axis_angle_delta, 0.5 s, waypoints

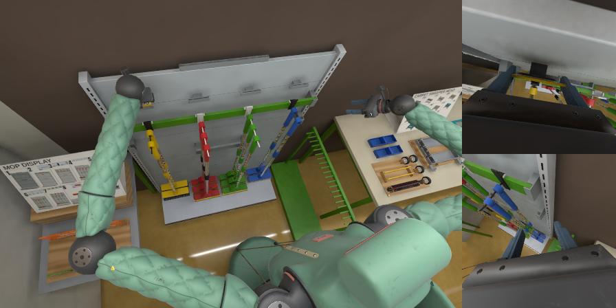R 564 -588 471, 65 31 -70, 43 -90 0, 60. L 955 319 557, 47 -7 -88, -26 -96 -6, 89. Base. Camera 295 339 1355, 32 -27 -91, -48 -87 9

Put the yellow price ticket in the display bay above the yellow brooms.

right position: -0.1 0.1 0.1; rotation: -0.56 -0.05 -0.82 0.1
left position: 0.0 0.4 -0.9; rotation: -0.94 0.33 -0.03 3.3; gripper: 7.9
base: 0.0 -0.1 0.0
